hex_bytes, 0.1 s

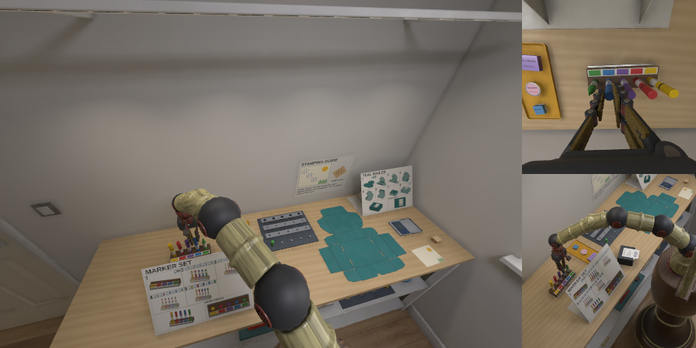R -350 879 592, -1 100 1, -96 -1 -27, 16. Base. Camera 1017, 0 60 80, 100 0 0

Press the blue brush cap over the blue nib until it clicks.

7E88037C6800800800FF8800800800
